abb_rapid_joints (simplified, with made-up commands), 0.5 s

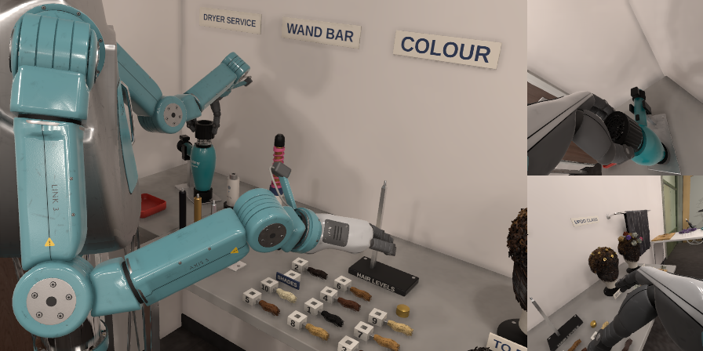R joints -5 21 9 119 36 -48 54, 478 -265 1037, 48 69 -55, 83 -55 4, 96, tips 15 -12 123, 21 106 124, 4 106 125. L joints 38 10 32 79 -52 -116 84, 373 545 992, 0 0 -100, 75 -66 0, 50, tips 16 -13 124, 21 -80 125, 4 -77 125. Torso joints 429. Base. Camera 98 -969 1447, 28 89 -36, 96 -28 5
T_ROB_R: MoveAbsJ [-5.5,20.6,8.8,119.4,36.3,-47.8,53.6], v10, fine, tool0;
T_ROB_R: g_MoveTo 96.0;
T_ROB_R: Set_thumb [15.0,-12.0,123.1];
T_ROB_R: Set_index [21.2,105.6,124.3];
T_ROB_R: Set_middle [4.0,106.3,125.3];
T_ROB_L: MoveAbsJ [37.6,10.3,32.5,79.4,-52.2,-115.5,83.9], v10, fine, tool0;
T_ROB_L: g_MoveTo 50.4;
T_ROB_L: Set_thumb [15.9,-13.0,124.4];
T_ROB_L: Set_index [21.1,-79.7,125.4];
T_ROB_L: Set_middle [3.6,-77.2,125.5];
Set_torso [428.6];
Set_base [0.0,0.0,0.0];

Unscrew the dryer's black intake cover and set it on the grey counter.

T_ROB_R: MoveAbsJ [-5.5,20.6,8.7,119.4,36.4,-47.7,53.5], v10, fine, tool0;
T_ROB_L: MoveAbsJ [34.8,3.7,33.2,98.4,-58.8,-115.2,62.5], v200, fine, tool0;
T_ROB_L: g_MoveTo 35.3;
T_ROB_L: Set_thumb [16.9,-45.0,117.4];
T_ROB_L: Set_index [20.3,-58.6,121.4];
T_ROB_L: Set_middle [4.3,-64.8,122.3];
Set_base [-0.1,0.0,0.0];
